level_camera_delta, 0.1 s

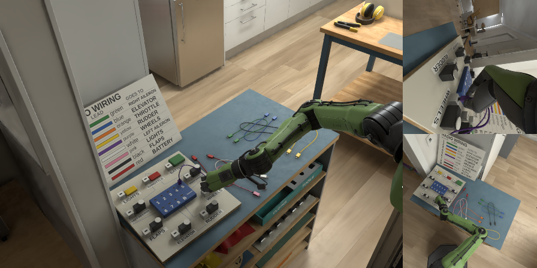R -28 994 863, -52 72 47, -78 -16 -61, 2, tips 15 34 124, 17 57 126, 7 45 63, -10 43 55. Base. Camera 1941, -3 66 75, 100 4 0

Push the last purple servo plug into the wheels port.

R500501501500500500498t502514495i502485494m500500500r500500500 B500500500
